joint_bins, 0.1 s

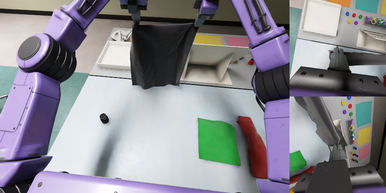R joints 100 15 119 49 -77 -121 -15, 703 -161 427, 44 -2 -90, 90 -7 44, 2. L joints 108 8 102 41 -67 -111 -112, 705 100 427, 44 0 -90, -1 -100 -1, 3. Torso joints 716. Base. Head 6 54. Camera 123 7 682, 58 6 -81, 10 -100 0

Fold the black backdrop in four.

128 127 127 125 126 131 123 5 128 125 128 122 127 130 124 4 128 128 128 128 128 128
